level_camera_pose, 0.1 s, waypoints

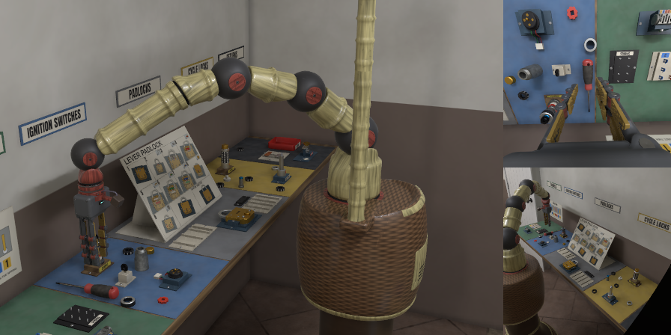R -412 765 1472, 0 100 0, -37 0 -93, 40. Base. Camera 892, 0 34 94, 100 0 0
R397691618500600500463500407040 B500500500

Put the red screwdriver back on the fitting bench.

R397686618499600501463501407040
